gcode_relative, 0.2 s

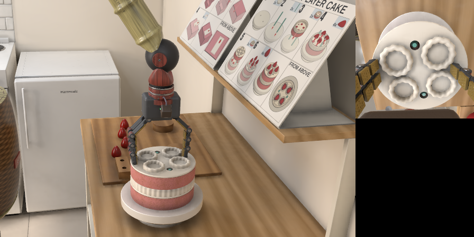R 604 -115 1044, 0 0 -100, 99 16 0, 124. Base. Camera 551 -1205 1611, 8 92 -38, 100 -7 4

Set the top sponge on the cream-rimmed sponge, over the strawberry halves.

G91 G1 X2.8 Y0.8 Z11.4 A0.2 B0.0 C-0.2 S123.4
